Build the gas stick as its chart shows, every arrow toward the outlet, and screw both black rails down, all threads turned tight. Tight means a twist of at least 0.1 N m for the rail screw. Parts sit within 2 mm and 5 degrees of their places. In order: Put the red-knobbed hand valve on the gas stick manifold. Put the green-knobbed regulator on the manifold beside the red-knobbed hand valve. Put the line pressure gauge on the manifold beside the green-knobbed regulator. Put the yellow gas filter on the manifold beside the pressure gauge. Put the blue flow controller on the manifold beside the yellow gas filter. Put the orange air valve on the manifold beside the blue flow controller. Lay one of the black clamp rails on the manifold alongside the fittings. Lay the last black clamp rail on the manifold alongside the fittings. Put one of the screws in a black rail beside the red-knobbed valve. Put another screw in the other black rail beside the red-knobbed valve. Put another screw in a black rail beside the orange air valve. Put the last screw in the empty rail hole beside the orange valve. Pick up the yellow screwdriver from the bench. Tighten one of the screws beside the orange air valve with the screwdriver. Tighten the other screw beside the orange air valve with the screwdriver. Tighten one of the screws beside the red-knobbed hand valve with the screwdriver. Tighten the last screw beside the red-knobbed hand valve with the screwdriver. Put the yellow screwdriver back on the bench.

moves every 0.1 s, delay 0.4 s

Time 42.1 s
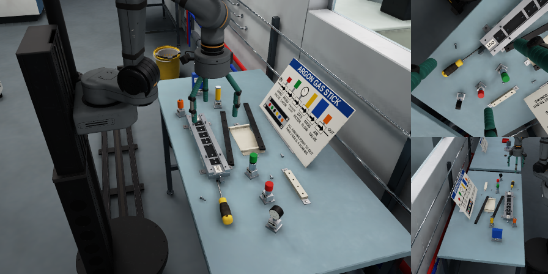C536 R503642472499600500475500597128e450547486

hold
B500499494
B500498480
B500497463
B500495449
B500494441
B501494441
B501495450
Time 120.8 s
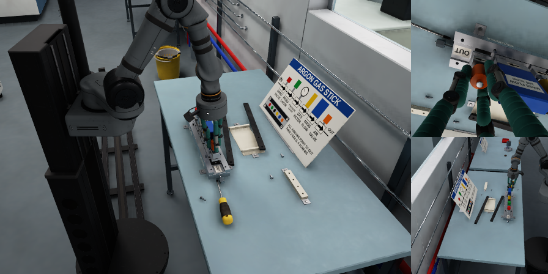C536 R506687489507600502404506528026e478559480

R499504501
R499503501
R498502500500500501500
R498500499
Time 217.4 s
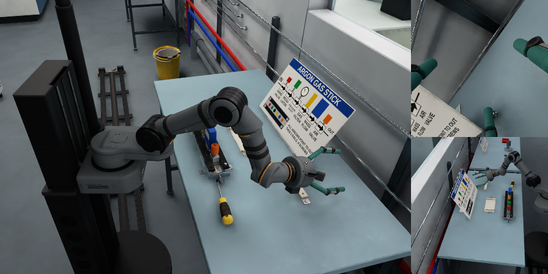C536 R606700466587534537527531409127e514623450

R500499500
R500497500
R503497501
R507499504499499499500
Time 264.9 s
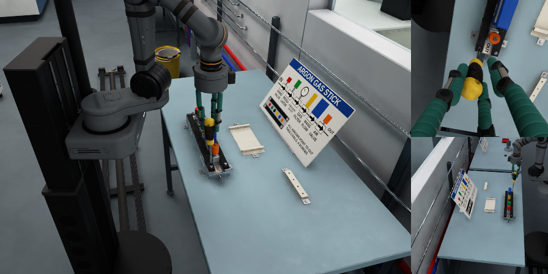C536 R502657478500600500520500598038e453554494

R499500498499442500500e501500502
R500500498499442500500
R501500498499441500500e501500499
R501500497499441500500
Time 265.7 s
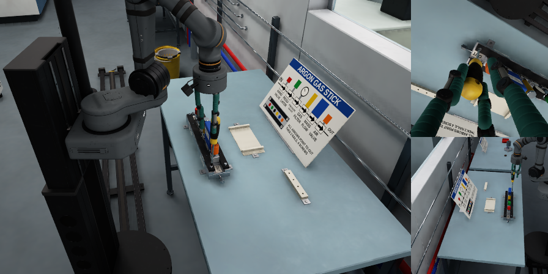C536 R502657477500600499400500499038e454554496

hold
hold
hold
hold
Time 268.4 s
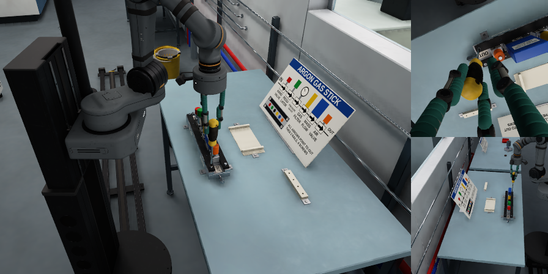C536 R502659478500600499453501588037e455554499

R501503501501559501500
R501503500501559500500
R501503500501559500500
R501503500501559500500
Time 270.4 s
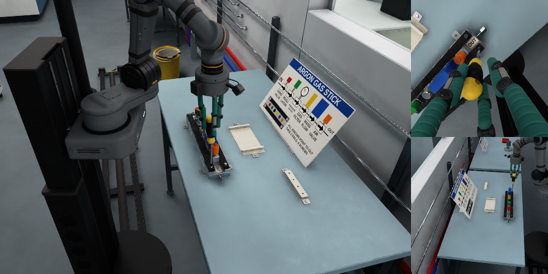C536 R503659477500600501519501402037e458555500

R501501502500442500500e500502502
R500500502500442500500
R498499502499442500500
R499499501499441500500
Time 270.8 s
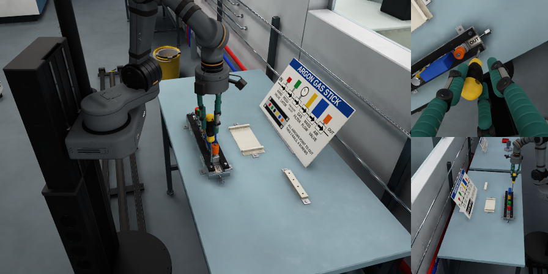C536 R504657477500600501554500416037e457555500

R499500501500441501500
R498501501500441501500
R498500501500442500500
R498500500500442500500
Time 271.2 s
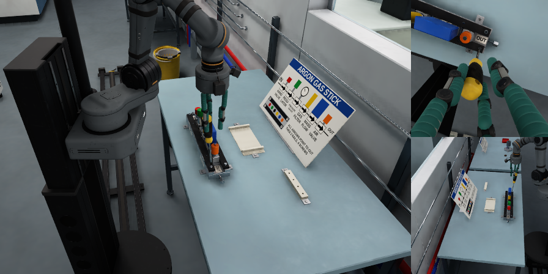C536 R503657478500600500599500489037e457555501

R498500500500441500500
R498500499500441501500
R498500499499442500500
R498500499499442500500
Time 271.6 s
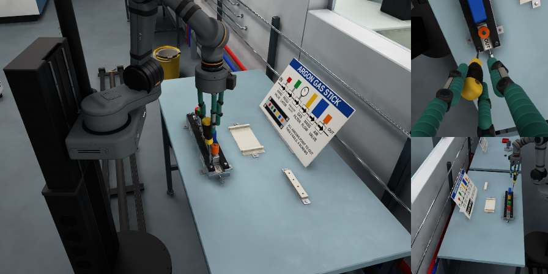C536 R503657479499600500571500571037e456554501

R498500498499441501500e500499499
R499500498500441501500
R500500498500442500500
R500500497499442500500
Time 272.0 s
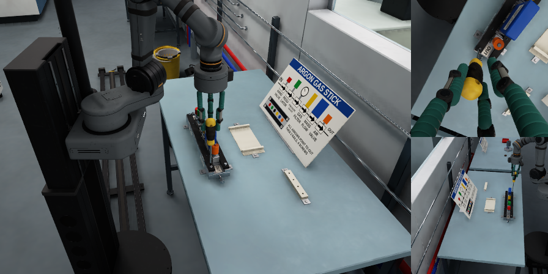C536 R502657478500600500489500599037e455554500

R500500497499441500500
R501500498500441500500
R502500499500446500500e500500495
R501499499500467500500
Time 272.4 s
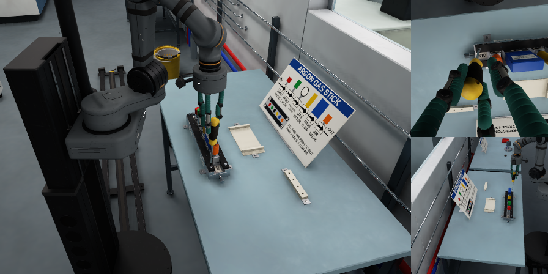C536 R502658478500600499416500554037e454554498

R500499500500488500500
hold
hold
hold
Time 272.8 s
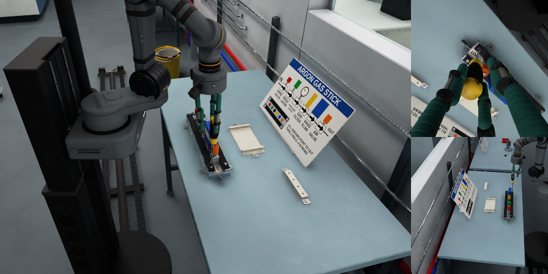C536 R502658477501600500405501470037e453554495

hold
hold
hold
hold
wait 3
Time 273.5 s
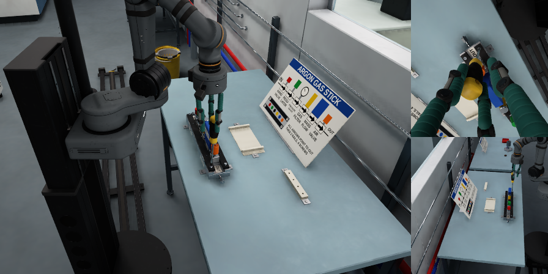C536 R502657477501600500408501460037e453554495

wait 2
R500503500
R500505501
R500505501
R500504500499504500500
R500503500499525500500
R500503500500547500500
R499503501500557501500
R499503501500556501500
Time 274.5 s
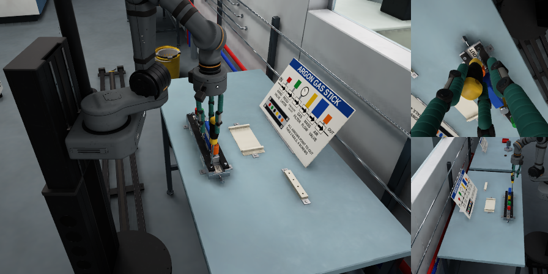C536 R502659477501600500408501460037e454554495

R499503501500543500500
R499503500500528501500
R500503500500521501500
R500503500500520501500
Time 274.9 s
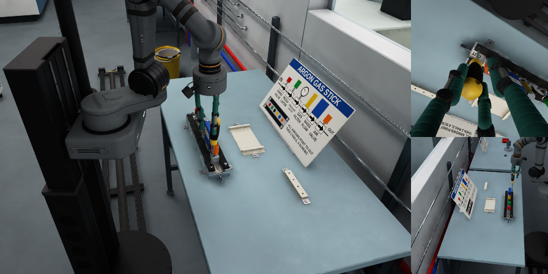C536 R502659477500600500402500518037e455554497

R499503500500520501500
R499503500500523501500
R500503501500536501500
R500503501500551501500
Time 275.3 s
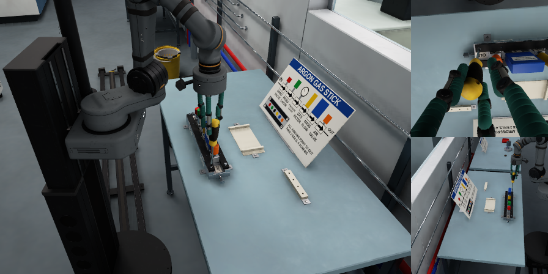C536 R502659478500600500422500563037e455554498

R500503501500558501500
R500503501500559501500
R500503501501559501500
R501503501501559501500
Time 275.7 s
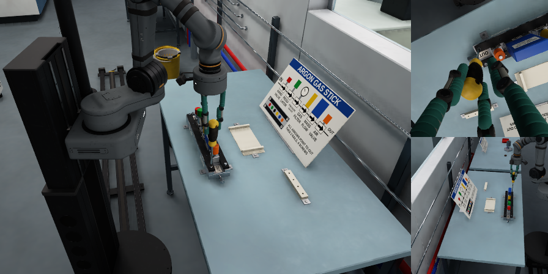C536 R502659478500600500454500589037e456554499

R501503501501560501500
R501503500501560500500
R501503500501559500500
R501503500501559500500
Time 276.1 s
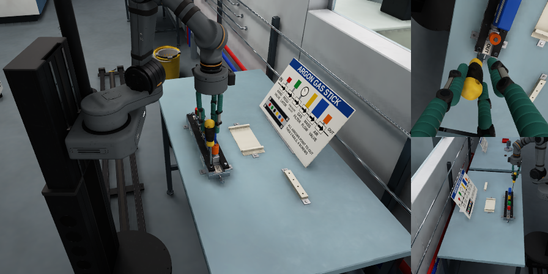C536 R503659478500600500539500592037e456554500

R501503499501559500500
R501503499501559500500
R501503499501560500500
R500503499501560500500
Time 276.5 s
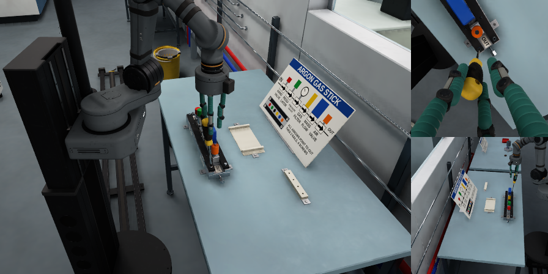C536 R503659478500600500596500527037e457554500

R500503498501559499500
R499503499500555499500
R500503499500535500500
hold
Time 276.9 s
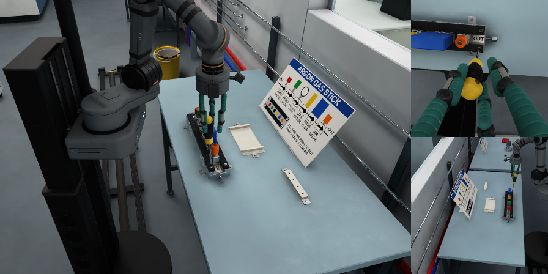C536 R504659477500600500581500442037e458555500

hold
hold
hold
R500499500
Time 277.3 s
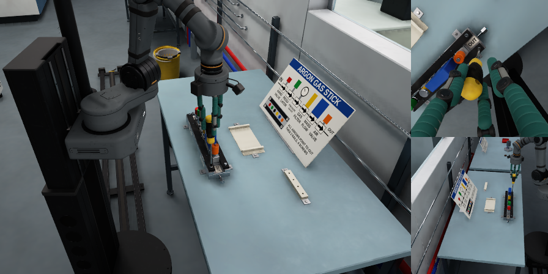C536 R503659477500600500521500402037e458555500

R500496500500496499500
R501495501500476499500
R501498502499454500500
R501500502499443501500
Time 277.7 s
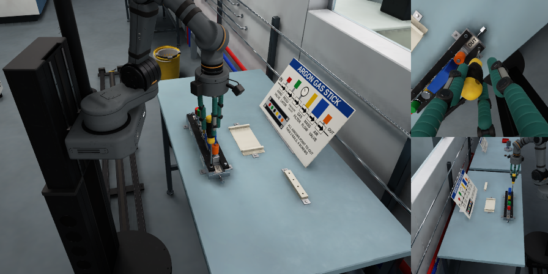C536 R503659477500600501520501402037e458555500

R500500502500441500500
R499500501500442500500e500501502
R499500501500442500500
R499500502500441500500
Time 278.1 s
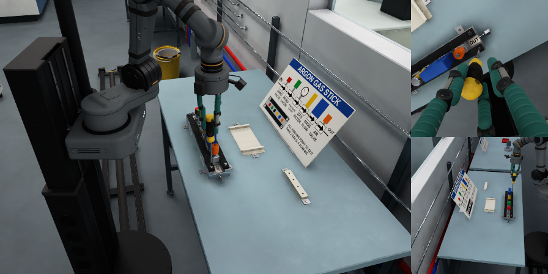C536 R503658477501600500554500416037e457555501

R500500501499441500500
R499500500499442500500
R497500501500442500500
R497500501500441501500
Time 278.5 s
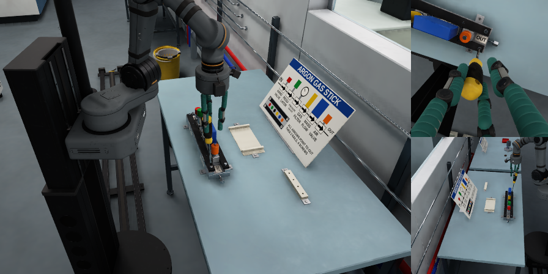C536 R503658478500600501599500489037e457555501

R498500500500441501500
R499500499500442501500
R499500499500442500500
R498500499499441500500
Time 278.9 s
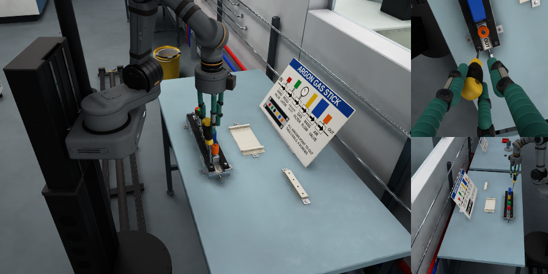C536 R503658478500600500571500570037e456554501

R498500498499441500500
R500500498500442500500
R501499498500442501500
R500500498499441501500e500501498
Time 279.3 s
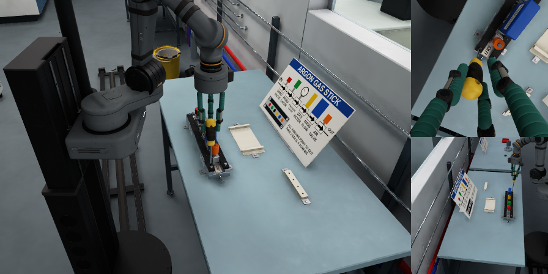C536 R502658478500600500489500599037e456554499

R500500498499441500500
R500500499500442500500
R501500498500446500500
R501500499500466500500
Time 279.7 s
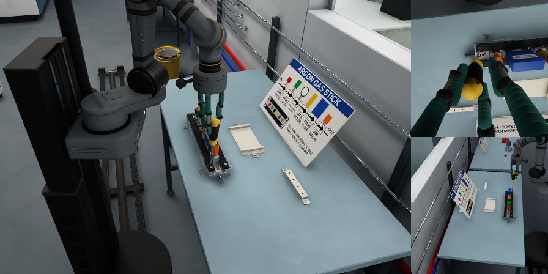C536 R502658477500600499416500554037e455554497

R501499500500488500500
R500499501
hold
hold
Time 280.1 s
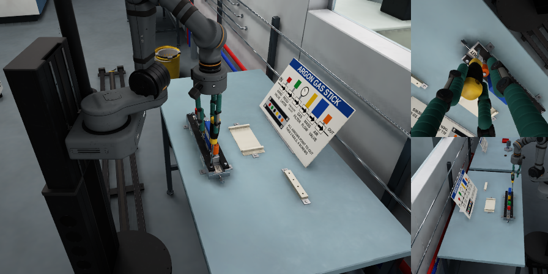C536 R502658477500600500404500470037e454554495

hold
hold
R500500500
hold
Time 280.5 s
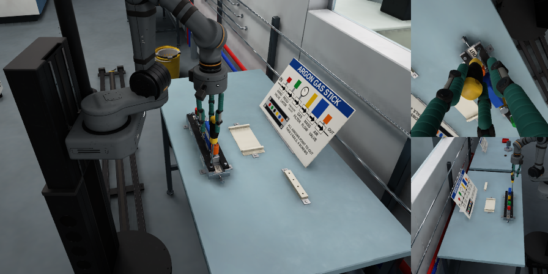C536 R502658477500600500408500460037e454554495

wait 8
R500502501
R500504501
R500504501
R500504500500504500500
R499503500500525500500
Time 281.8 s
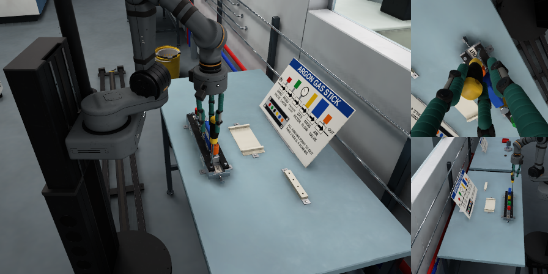C536 R502658477500600500408500461037e454554495

R499503501500547500500
R499503501500557500500
R499503501500559500500
R500503501500559501500
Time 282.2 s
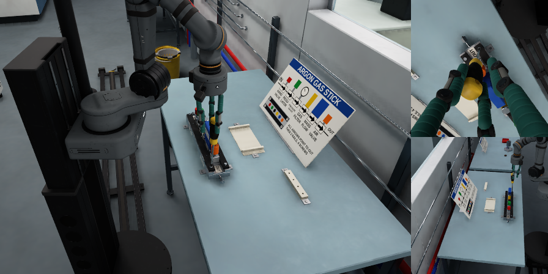C536 R502659477501600500405501468037e455554495

R500503501501559501500
R500503501501559501500
R500503501500559500500
R500503501500559501500
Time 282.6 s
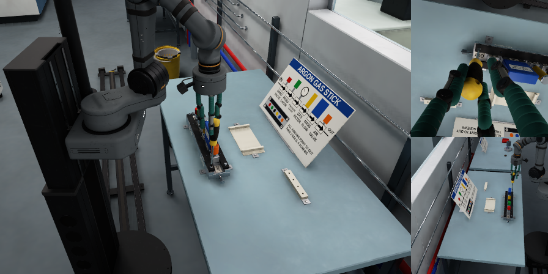C536 R502659478501600499413501550037e455554497

R500503501501559501500
R500503501501560501500
R500503501501560501500
R500503501501559500500
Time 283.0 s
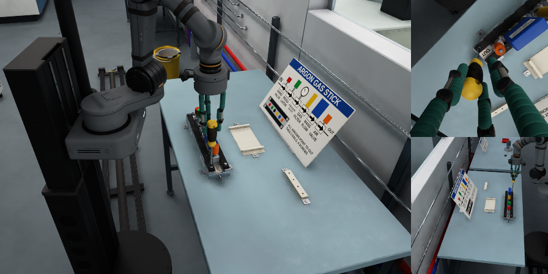C536 R502659478500600499484501599037e456554499

R501503501501559500500
R501503500501559501500
R501503499502560500500
R501503499502560500500
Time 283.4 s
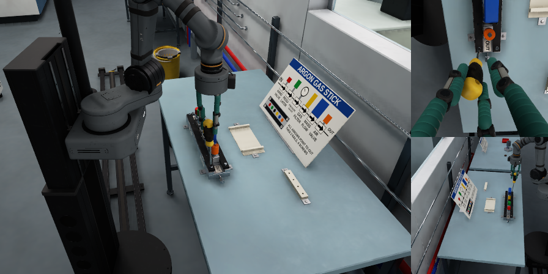C536 R503659478500600500567500574037e457554500

R501503500501559500500
R500503500501559500500
R500503499501559499500
R500503499501560499500
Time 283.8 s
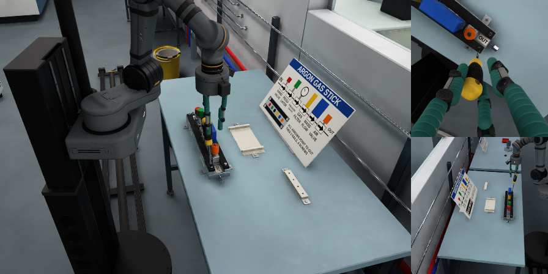C536 R503659478500600500600500494037e457555500

R500503499501556500500
R500503499501534500500
R500503500500512500500
hold
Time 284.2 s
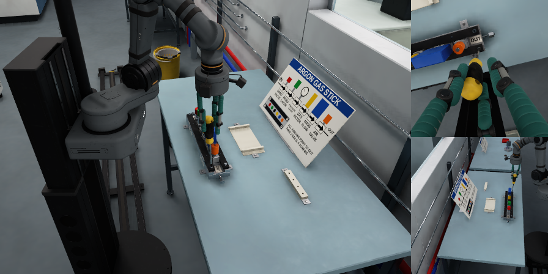C536 R503659477500600500558500419037e458555500

hold
hold
R500499500
R500496500500496499500
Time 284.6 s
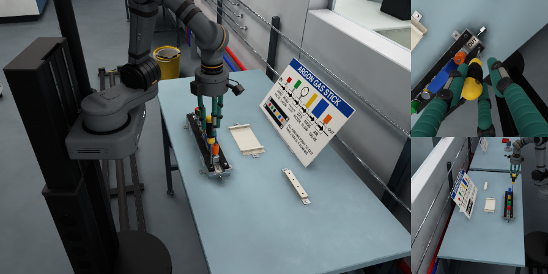C536 R503659477500600500520500402037e458555501

R500495500500476500500
R500498501500454500500
R501500502500443500500
R501500502500441500500
R500500501500442500500e501501502
